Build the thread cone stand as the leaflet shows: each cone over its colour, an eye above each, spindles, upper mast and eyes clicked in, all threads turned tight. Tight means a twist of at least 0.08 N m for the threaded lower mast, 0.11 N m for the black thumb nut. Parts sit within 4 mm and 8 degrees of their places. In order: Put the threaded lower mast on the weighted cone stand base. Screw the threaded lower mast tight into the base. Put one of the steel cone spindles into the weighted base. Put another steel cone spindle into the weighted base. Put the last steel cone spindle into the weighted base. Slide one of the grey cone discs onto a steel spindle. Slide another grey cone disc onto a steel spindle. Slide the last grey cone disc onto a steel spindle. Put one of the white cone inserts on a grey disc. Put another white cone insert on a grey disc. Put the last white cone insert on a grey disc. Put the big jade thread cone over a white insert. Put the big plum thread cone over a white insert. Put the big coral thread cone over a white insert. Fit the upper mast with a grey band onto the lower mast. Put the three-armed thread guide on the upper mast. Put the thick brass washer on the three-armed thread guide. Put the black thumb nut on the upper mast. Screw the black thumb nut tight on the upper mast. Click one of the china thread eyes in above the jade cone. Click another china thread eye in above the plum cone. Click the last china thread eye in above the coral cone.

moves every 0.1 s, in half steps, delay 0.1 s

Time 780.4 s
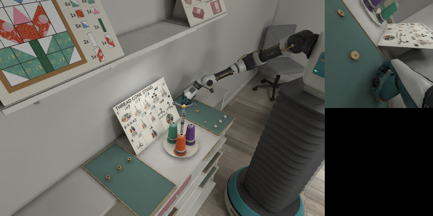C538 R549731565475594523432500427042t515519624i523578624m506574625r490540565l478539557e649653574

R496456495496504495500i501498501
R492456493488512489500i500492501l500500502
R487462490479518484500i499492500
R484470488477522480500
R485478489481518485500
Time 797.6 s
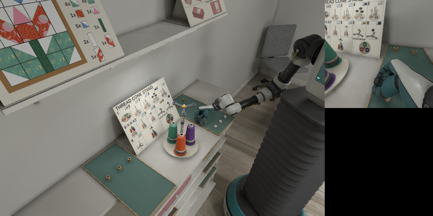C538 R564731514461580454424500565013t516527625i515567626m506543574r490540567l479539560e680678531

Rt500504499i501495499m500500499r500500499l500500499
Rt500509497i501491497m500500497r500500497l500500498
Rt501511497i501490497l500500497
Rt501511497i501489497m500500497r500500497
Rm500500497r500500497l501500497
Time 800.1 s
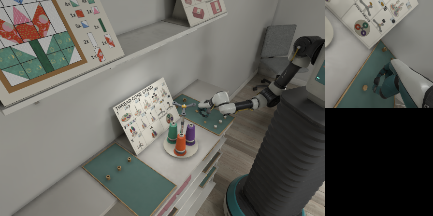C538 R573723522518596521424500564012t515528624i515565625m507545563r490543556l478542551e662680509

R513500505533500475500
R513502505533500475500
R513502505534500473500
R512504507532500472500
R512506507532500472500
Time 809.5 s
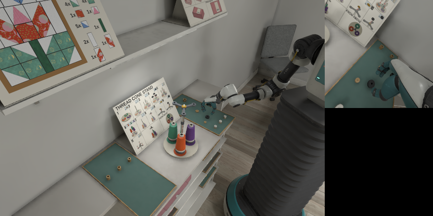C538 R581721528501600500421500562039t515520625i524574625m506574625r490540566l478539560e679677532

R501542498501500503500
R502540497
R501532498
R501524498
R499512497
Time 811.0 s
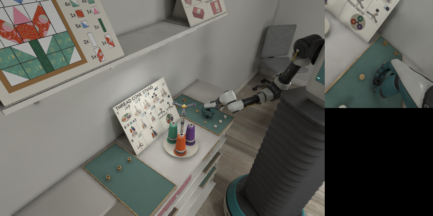C538 R581732528499600500421499562022t515527625i524564626m506565626r490540566l478539560e680678529

Rt500505499i500499500m500498500
Rt501509498i499498499m500496499r500500499l501500499
Rt501514496i499496498m500494498r500500497l501500497
Rt501514496i499495498
Rm500494497r500500497l501500497
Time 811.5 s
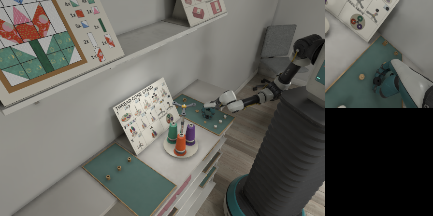C538 R581732528499600500421499562020t515529624i524563625m506565626r490540564l479539557e680678529

Rt501512497i499494498r500500497l501500497
Rr500500497
Rt501513497r500500497l500500498
Rm500493498r500500497l500500498
hold
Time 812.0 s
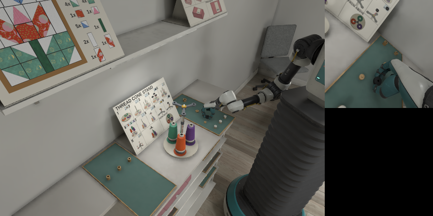C538 R581732528499600500421499562020t515529625i524563625m506565625r490540559l479539554e680678529

R499486497
R499464495r500501498l500501499
R488438484500496500500
R474422469500492500500
R459414454501488498500r499501499l500501499
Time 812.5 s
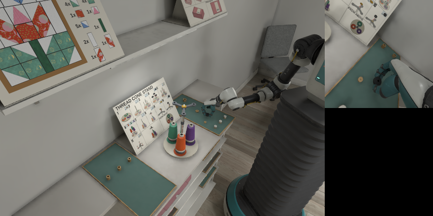C538 R579722525499600500420499560020t515529625i524563625m506564626r491541557l479540552e678678529

R449410444501486498500
R448412438501486498500
R446412437500486500500r500502499l500501499
R448414438498486499500
R447410440500486500500
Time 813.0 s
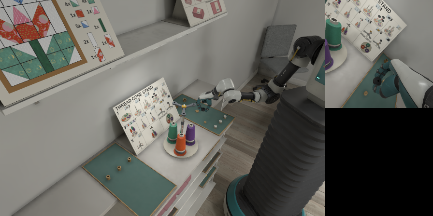C538 R566701511500600500413500550020t515529625i524563625m506564626r490543556l478542551e662679516

R448410438500486500500
R448412438500486500500
R448414438500486500500
R448412438500486500500
R448410438500486500500
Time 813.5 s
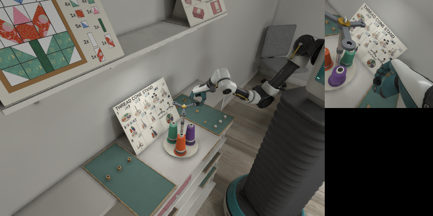C538 R553680496500600500408500539020t515529625i524563625m506564626r490543556l478542550e643673498

R450410439500486500500
R450412439500486500500
R450410439499486502500
R453418437499486502500
R455424433499486502500
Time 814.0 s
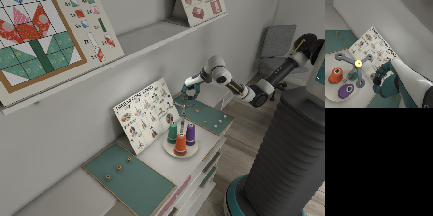C538 R539659481500600500404500528020t515529625i524563625m506564626r490543556l478542550e626658484

R463446428500490500500
R473472430500494500500
R485500441500496500500
R495520465
R499524486
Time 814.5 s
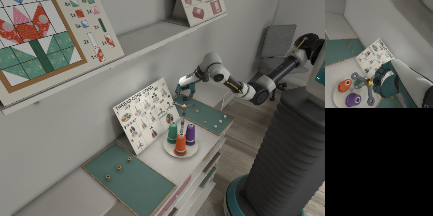C538 R533655467501600500402501522020t515529625i524563625m506564626r490543556l478542550e622649474

hold
hold
hold
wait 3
R505496499
hold
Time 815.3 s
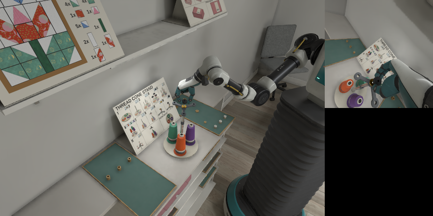C538 R533657466501600500402501522020t515529625i524563625m506564626r490543556l478542550e623650474

R505496499
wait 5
R502500497
R500502496
R500504496
R502504497
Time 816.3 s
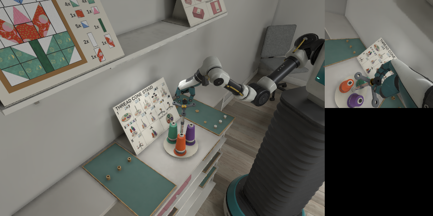C538 R533658466501600500402501522020t515529625i524563625m506564626r490543556l478542550e623650473

R504506498t500513497m499492497
R503504499
R503502499
hold
hold
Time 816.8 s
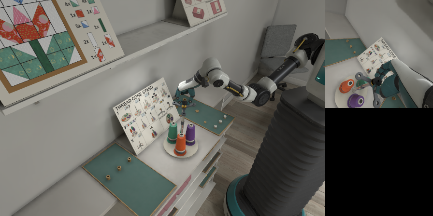C538 R533659466500600500402500522020t515528625i524563625m505564625r490543556l478542550e623651474

R503492499
R503484499
R503484499
hold
hold
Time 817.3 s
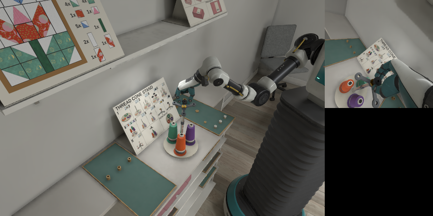C538 R532657466501600500402501522020t515528625i524563625m505564625r490543556l478542550e623650473

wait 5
R503498499
R501500498
R501504498
R504504498
R505504499
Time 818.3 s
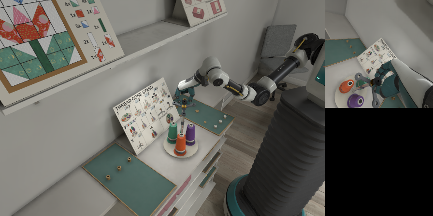C538 R532658466501600500402501522020t515528625i524563625m505564625r490543556l478542550e623650473

R504504498
hold
hold
R503496499
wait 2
R503498499t501516496m500492497
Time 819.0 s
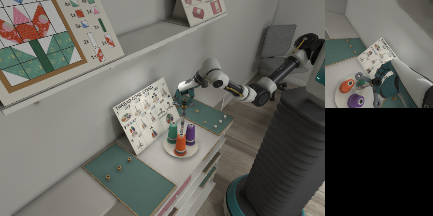C538 R532659466501600500402501522020t515528625i524563625m505564625r490543556l478542550e623651474

R503500499i499494499
Rt501516495
R504498498501502503500
R504496498501516503500i499493498
R504496498501534503500m500491496
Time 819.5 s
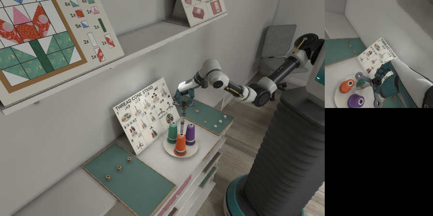C538 R532660466500600500403500526020t515529625i524563626m505564625r490543556l478542550e624651473

R504496498500564500500
R504496498500590500500
R504496498500604500500
R504494498500604500500
R503494499500590500500
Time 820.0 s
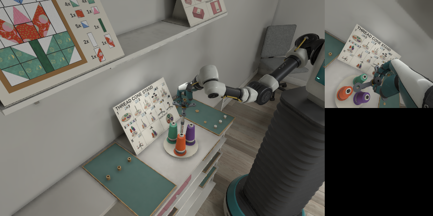C538 R532660466500600500444500583019t514529624i524563625m506564625r490543556l478542550e619640466

R504494498501572498500
R504494498500562500500
R505494499500548500500t501508498i499496499m500495498
Rt500501500i500499500m500499500
R505496499500498500500t500498500i500502500m500502500
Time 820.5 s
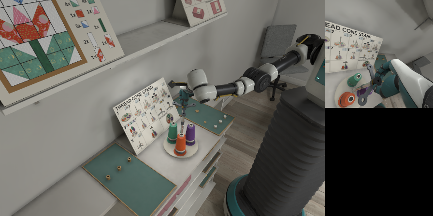C538 R532660466500600501488499599021t515529625i524564626m506565626r490543556l478542550e612622464

R505496499500478500500t500496500i500504500m500504500
R505496499500460500500t500495500i500506500m500505500r500499502l500499501
R503496499500440500500m500504500r500498504l500499503
R503498499500426500500t500498500i499502500m500501500l501498506
R503498499500412500500m501500500r500499506l500499504
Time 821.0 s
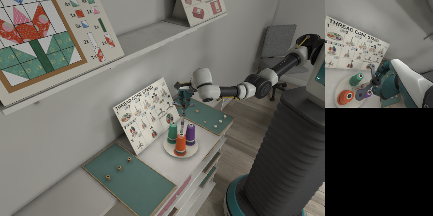C538 R532660466500600500452500587032t514523625i524570626m506571626r490541559l478540554e618637465

R504498500500398500500
R503496502502388501500t501500500r500500504l500500502
R503496502502384501500r500500502
R503496499499386502500r500500502
R503496499500386500500l501500502
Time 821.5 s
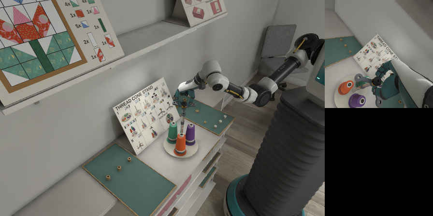C538 R532660466500600500401500515032t515523625i523570626m507570626r490541565l478540557e624652475

R503496499500384500500r500500501
R503496499500384500500
R503496499498384499500l500499501
R503494499498384499500
R503496499498388499500
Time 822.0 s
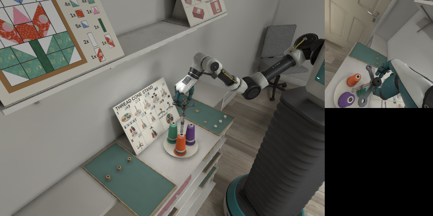C538 R532660466499600501433500426032t515523625i523570626m507570626r490541566l479539559e616649493

R503496499498388499500
R504496498498404499500t500506500i500493500m500494500
R504494498498428499500
R505496499500450500500t500506500i500493500m500494500
R504494500500458500500t499500499i500493499m500494499
